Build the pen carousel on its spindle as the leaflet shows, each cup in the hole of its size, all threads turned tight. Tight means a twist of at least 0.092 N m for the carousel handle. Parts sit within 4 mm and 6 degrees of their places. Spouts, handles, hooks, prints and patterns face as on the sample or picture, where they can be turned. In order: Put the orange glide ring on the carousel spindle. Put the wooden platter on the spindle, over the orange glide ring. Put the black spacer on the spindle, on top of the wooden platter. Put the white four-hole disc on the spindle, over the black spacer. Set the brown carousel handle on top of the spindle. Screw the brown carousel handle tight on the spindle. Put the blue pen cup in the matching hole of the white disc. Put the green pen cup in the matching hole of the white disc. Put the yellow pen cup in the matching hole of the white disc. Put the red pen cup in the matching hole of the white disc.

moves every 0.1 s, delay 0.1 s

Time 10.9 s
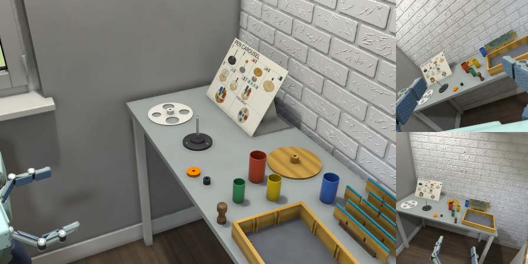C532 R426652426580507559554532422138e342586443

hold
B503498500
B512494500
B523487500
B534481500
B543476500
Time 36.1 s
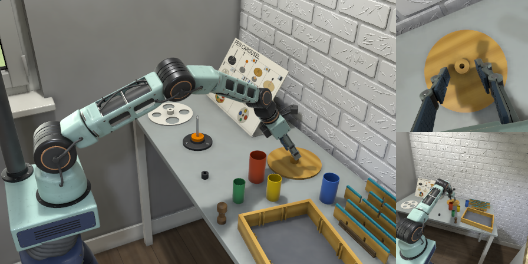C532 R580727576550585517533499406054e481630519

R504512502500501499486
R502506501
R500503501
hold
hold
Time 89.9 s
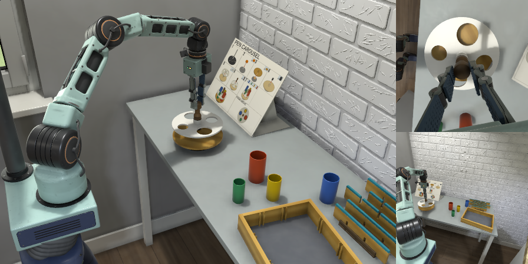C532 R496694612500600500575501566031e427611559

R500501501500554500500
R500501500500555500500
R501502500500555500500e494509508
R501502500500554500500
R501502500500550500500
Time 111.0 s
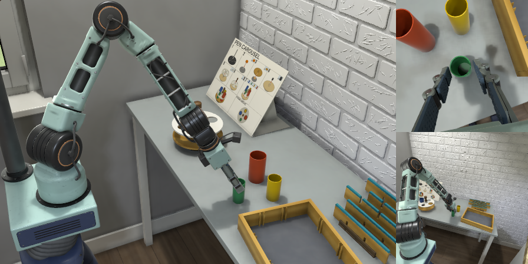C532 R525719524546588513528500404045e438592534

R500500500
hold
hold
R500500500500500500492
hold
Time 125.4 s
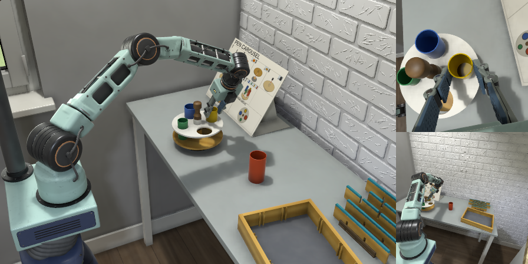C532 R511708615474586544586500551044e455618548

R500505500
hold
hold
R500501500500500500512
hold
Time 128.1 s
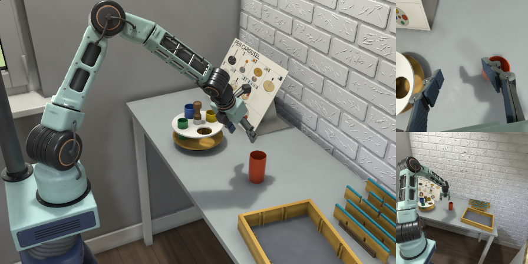C532 R536699560539586533565500424078e434592537

R514502469499525500500e493506513
R512505477499519500500
R508511488499510500500
R506514498
R503510500
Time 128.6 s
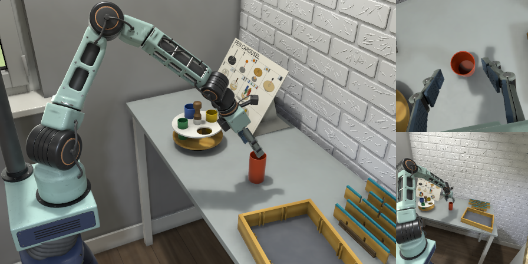C532 R541703550546586520541499409078e435595542

R501503501500500500500
hold
hold
R501506501
R502512501
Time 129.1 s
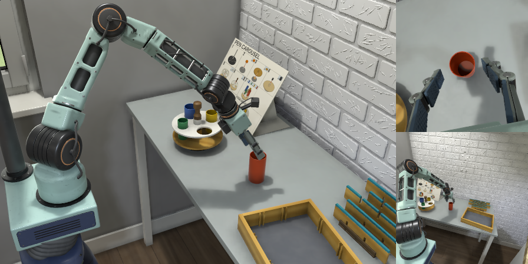C532 R541705551546586520541499409078e436596542

R504518502
R505521503
R504518502
R503513501500500500487
R502506501
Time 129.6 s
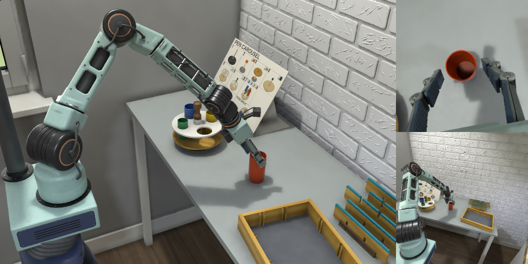C532 R544714552546586520541499409078e441601543

R501503500
hold
hold
R500500500500500500485
hold
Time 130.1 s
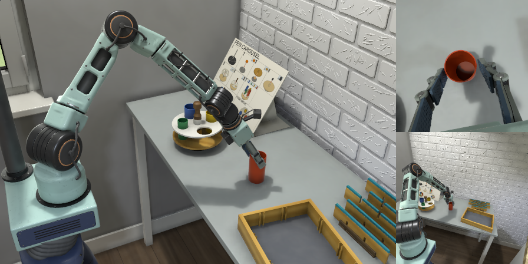C532 R544715552546586520541499409060e442601544

hold
hold
hold
R500500500500500500493
hold
hold
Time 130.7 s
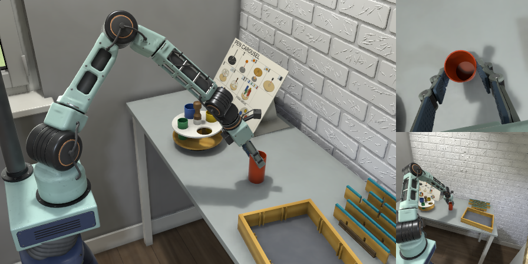C532 R544715552546586520541499409056e442601544

R500492500
R499483500500500500504
R497471502500499500500
R494464506500498500500e480487498
R485467515500494500500e476486497
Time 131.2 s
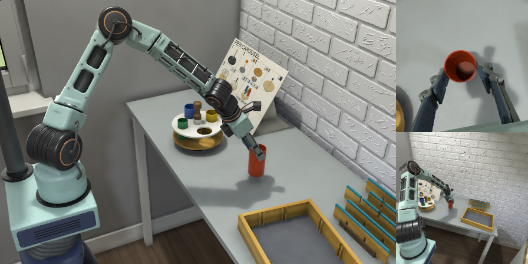C532 R543703553546586521542499409056e436597542

R474477526500489500500e476484494
R467484533500486500500
R464487535500484500500
R463488536500484500500
R463488537500484500500
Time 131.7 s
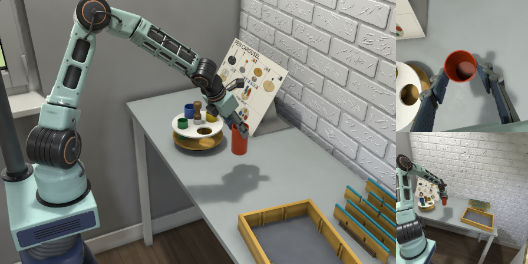C532 R525694570540586532564499423056e423588538

R463488537500484501500
R463489537500483501500
R464489535500484500500
R466490533500485500500e487496496
R473494526501489501500e491498499
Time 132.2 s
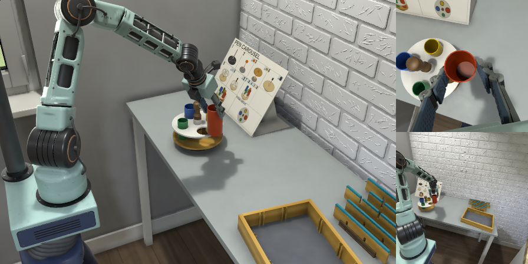C532 R506688590528586541584499445056e415584534

R482499519501492501500
R490507510
R496512503500498500500
R499510500
hold
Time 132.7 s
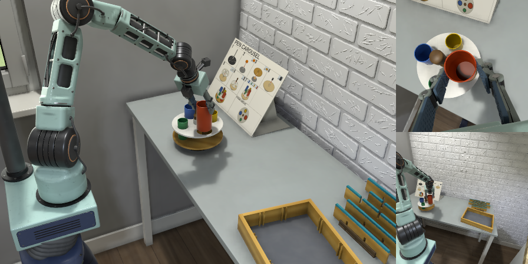C532 R501691595524586544588499452056e415584535

hold
hold
R500503500
R500506500
R500511500
R500516500
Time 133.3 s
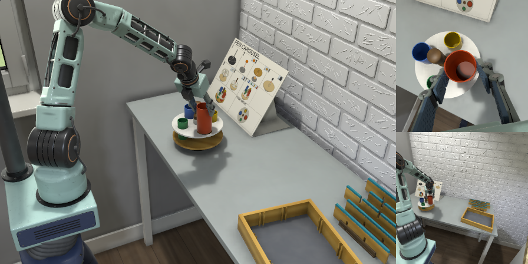C532 R501693595524586544588500452056e416585536

R501522500
R500526500
R500522500
R500513499
R500506499
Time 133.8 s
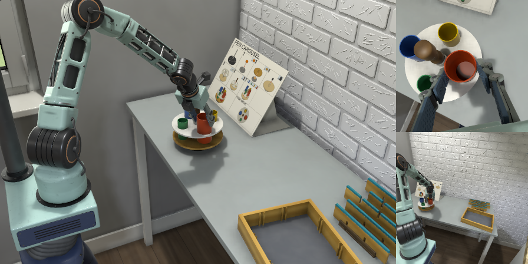C532 R501704595525587544588499452056e421588539

hold
hold
R500501500500500500512
hold
hold
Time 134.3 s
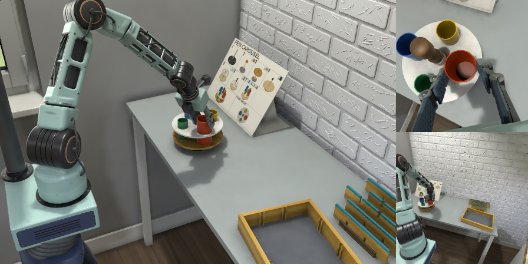C532 R501705595524586544588499452065e421588539

hold
hold
hold
R499493499
R498484497
R497473494
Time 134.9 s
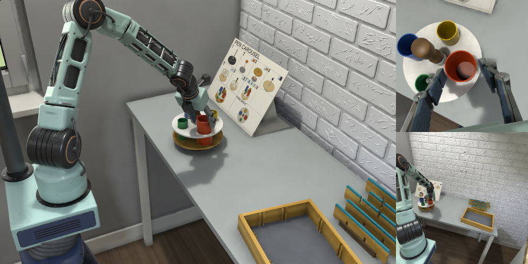C532 R500702594525586544588499452068e419587538

R495464492
R494457491e480484478
R494455490500500500511e480485477
R495457491
R496460491500500500521
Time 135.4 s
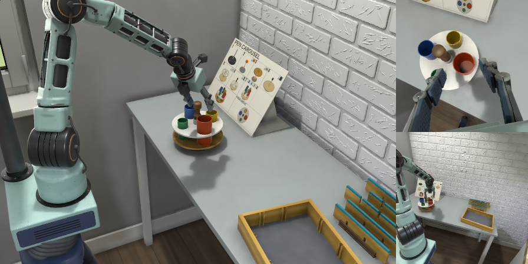C532 R497680589525586545588500452078e410579525

R497470494
R498481497
R500492499
hold
R500500500
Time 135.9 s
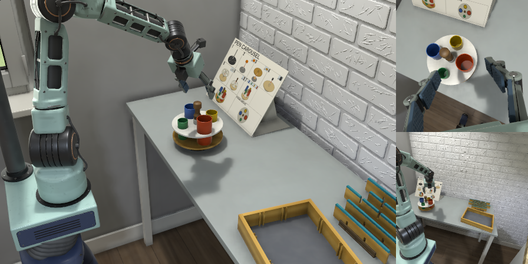C532 R497671587525586544588500452090e408576519

hold
hold
hold
hold
hold
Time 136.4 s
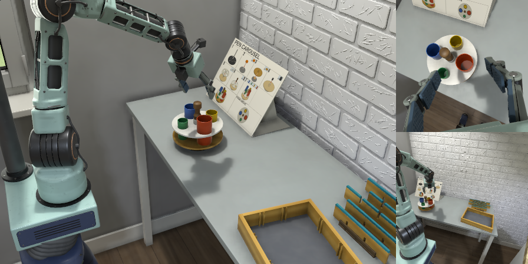C532 R496671587524586544588500452090e408576519

hold
hold
hold
hold
hold
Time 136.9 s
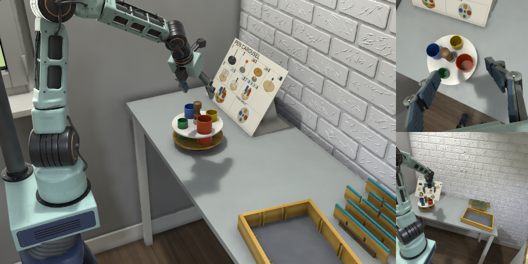C532 R496671587524586545588500452090e408576519

done
